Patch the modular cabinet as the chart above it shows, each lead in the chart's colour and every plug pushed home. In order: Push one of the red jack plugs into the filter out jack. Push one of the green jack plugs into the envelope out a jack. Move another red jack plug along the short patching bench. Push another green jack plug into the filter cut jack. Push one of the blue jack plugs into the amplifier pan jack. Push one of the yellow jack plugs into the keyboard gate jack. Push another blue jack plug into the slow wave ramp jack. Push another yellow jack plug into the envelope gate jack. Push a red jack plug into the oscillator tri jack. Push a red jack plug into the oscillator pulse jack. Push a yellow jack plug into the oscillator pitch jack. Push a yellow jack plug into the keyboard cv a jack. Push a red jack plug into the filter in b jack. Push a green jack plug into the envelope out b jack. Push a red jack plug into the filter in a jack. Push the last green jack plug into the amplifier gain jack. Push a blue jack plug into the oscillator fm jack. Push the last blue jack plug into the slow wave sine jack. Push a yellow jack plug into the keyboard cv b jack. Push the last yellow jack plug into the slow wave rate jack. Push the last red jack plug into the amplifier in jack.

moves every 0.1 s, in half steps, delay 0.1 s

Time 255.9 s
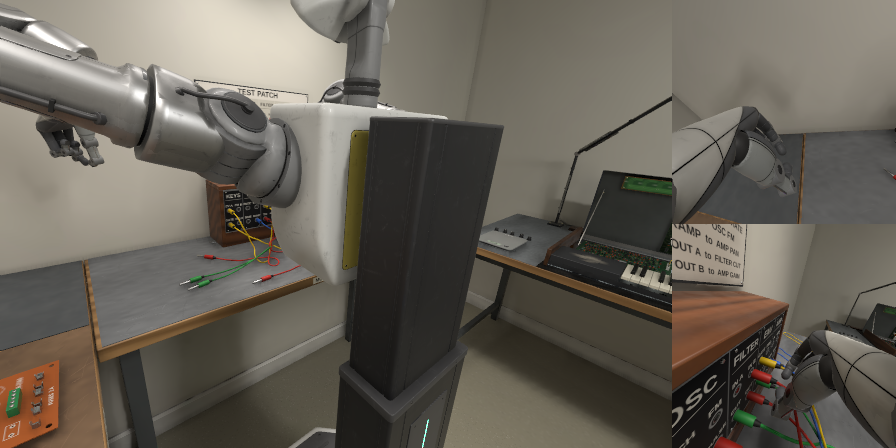C518 R463581536490589545575477562004t517535623i518566624m507546577r489544569e503483517 L365530415510597524593500463005t517465622i518434624m507453580r489457571e386480305

R501500498
Rm500501502
hold
hold
Rt501505500i501496500
Rt501506500i501494500
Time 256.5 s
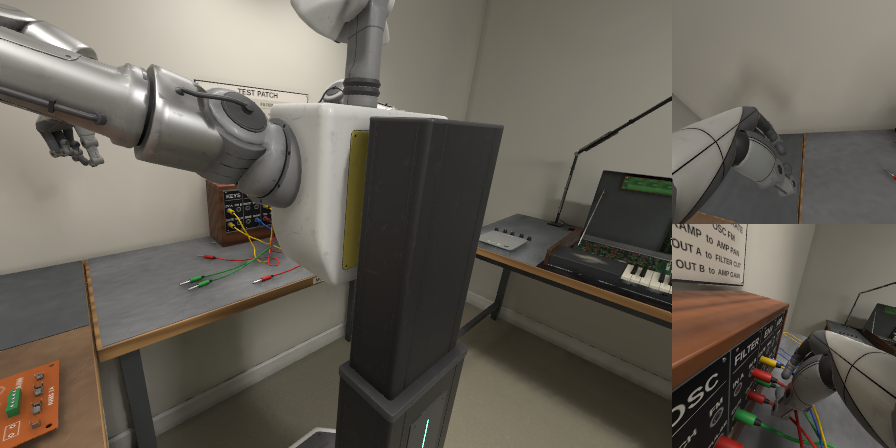C518 R463581536490589545575477562005t517535623i518566624m507547580r489544571e503483517 L365530415510597524593500463005t517465622i518434624m507453580r489457571e386480305

Rt501506500
Rt501507499i500494499
Rt501507499i500494499
Rt501507499
R502498504t501502499i501495499
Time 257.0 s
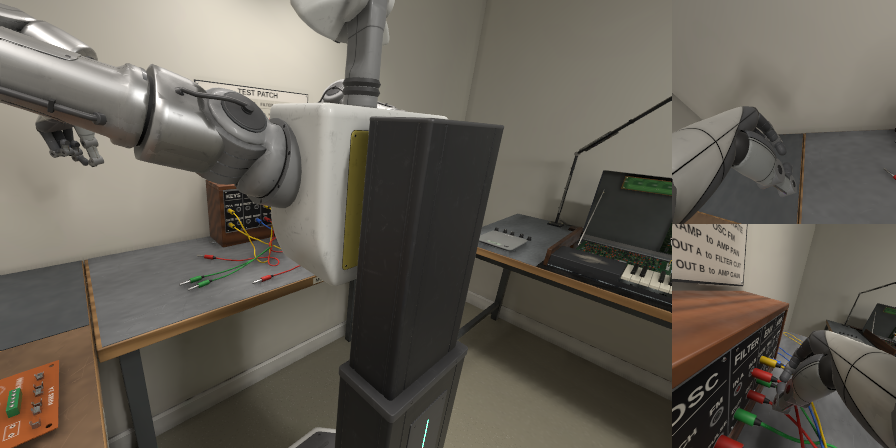C518 R463581536490589545575477562000t518542623i519559624m507547580r489544571e503483517 L365530415510597524593500463005t517465622i518434624m507453580r489457571e386480305

R496498510t500503499i500498499
R491498513t502511496i502491496m500500498r500500499
R488498516t502518492i503485491m500500496r500500497
R487500518t502515494i503488493
R487500518t501510496i501492496m500500497r500500497
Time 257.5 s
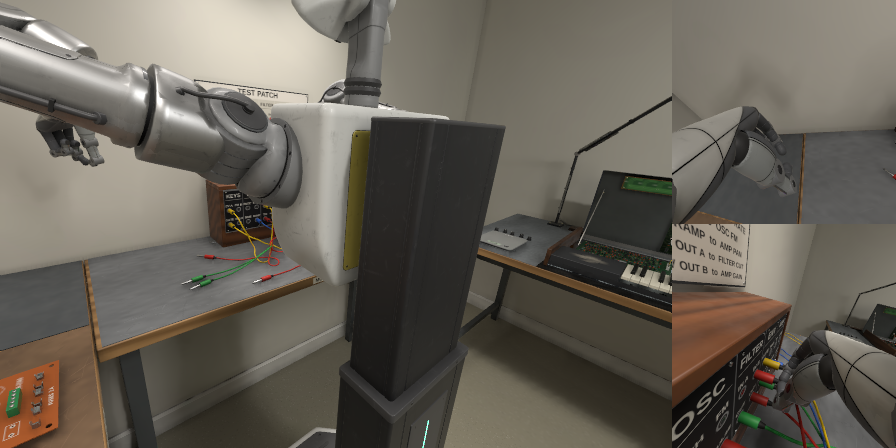C518 R462581538491589544575477562000t518543623i520557624m507547578r489544569e503483517 L365530415509597524593500463005t517465622i518434624m507453580r489457571e386479306

R484500521t501507497i500494497m500500497r500501497
R483500522t501508497m500500498r500501498
Ri500494497
R491504516t501509497i501493497r500500501
Rt501510497i501492497
Rt501508498i501494498
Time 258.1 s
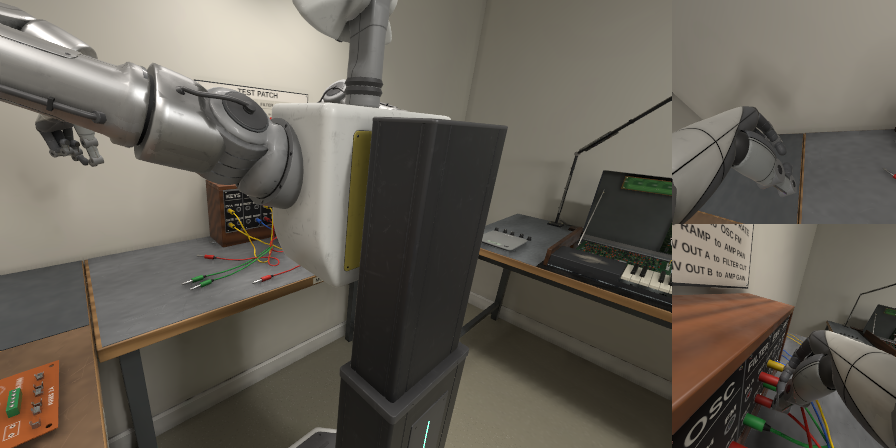C518 R460581539491589544575477562000t518542623i519558624m507547574r489545566e503484517 L365530415509597524593500463005t517465622i518434624m507453580r489457571e386479306

hold
R495502512t501507498i501495498m500500501
R502502504t500501499i500500499m500500502r500499502
R503500500t499495499i499506500m499501504r500499504
R503500500t499493499i499508500r500499504
R504494495t499493500i499508500m500500502
R505486491i499504500m500500502
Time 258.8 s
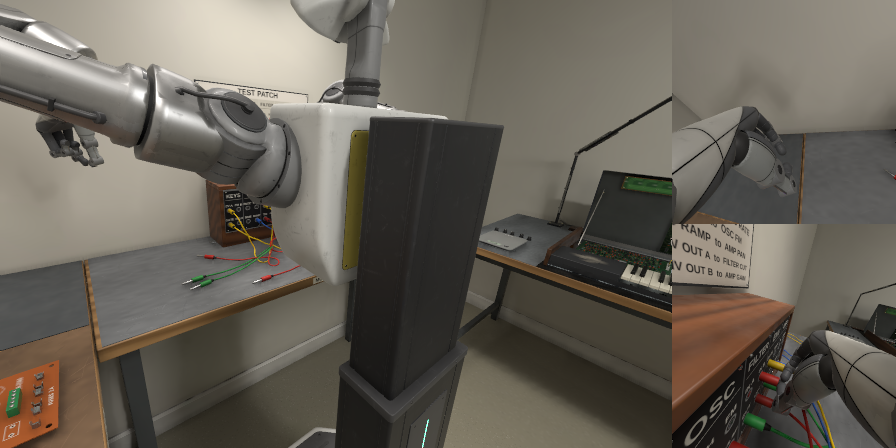C518 R460581539490589545575477563000t518539622i519563624m507548578r489544570e503483517 L364530415510597524593500463005t517465622i518434624m507453580r489457571e386479306

R507474480i500501500
R510464464m500500502
R506460444500496500500t500501500i500499500e492466482
R498460424499488502500
R487468406497476503500
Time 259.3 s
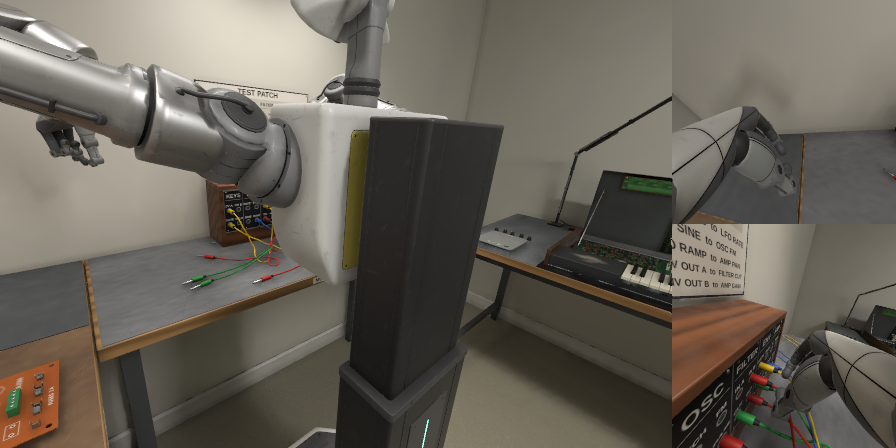C518 R461574532489589545574477563006t517535622i519567624m507547580r489543571e503478515 L365530415510597524593500463005t517465622i518434624m507453580r489457571e386480305

R476478397499460504500
R471490397498450506500
R470498404496444507500
R470504413493442508500
R469510420493442508500
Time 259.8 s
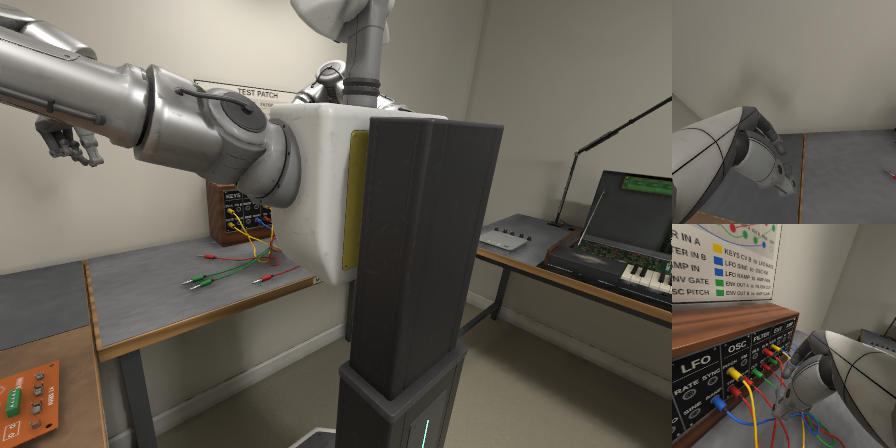C518 R453569506470589536547481586005t517536622i518566624m507547580r489543571e496470507 L365530415510597524593500463005t517465622i518434624m507453580r489457571e386480306

R468512424492442506500
R467514426492442506500e485496484
R467516428492442506500
R466518430493442505500
R466522430492442503500
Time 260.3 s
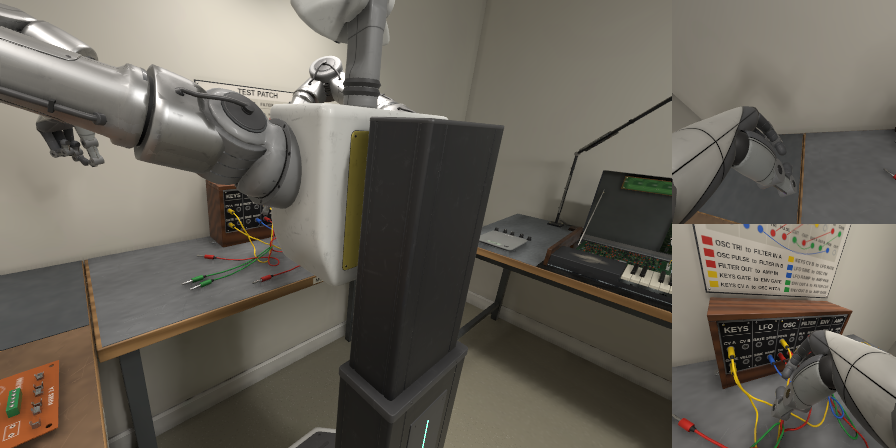C518 R443573485453588510499488599005t517536622i518566624m507547580r489543571e491469503 L365530415510597524593500463005t517465622i518434624m507453580r489457571e386480306

R464526431490442502500
R461530432490442502500e495518506
R458534429490442502500e490520505
R455542424490442502500e482530503
R454550422489442501500e474542496
